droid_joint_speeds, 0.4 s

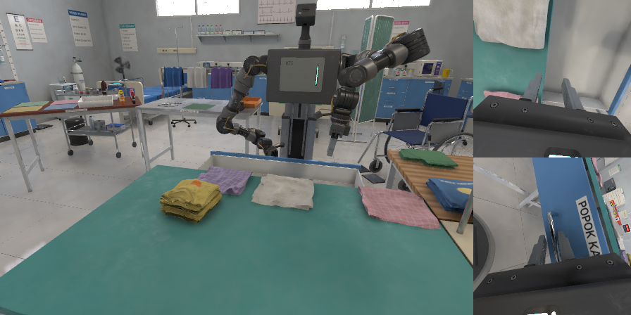R joints 4 32 -113 105 67 -9 -59, 203 -65 674, 71 59 -39, 48 0 88, 24. L joints 107 23 -122 104 -53 6 75, 535 154 910, 7 -15 -99, -99 7 -9, 40. Torso joints 719. Base. Camera 1576 63 1277, -89 -25 -37, -27 96 0

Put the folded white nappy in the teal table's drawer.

[-0.10, 0.10, -0.04, 0.10, 0.07, 0.11, -0.09, 0.78, 0.00, 0.01, 0.00, 0.01, 0.00, 0.00, 0.00, 0.64, 0.000, 0.000, 0.000, 0.000]
